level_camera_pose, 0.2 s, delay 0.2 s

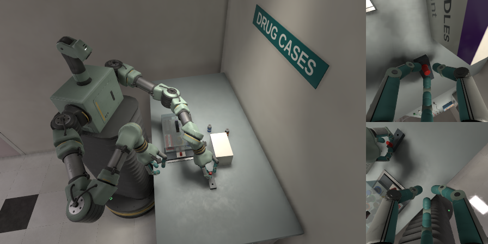R -145 796 446, 33 94 -8, -90 29 -33, 22, tips 0 -20 146, 17 9 147, -17 9 147. L 96 908 474, 34 90 -27, 89 -22 40, 28, tips 0 22 146, 19 -11 147, -19 -11 147. Base. Camera 947, -3 74 67, 100 4 0
R464699361533594492410529467022t500500500i500500500m500500500 L524727368534590473589478540028t500500500i500500500m500500500 B500500500

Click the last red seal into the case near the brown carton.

R464699362533594492410529467023t500501501 L524728368534590473589478540018t500495500i496502500m504502500
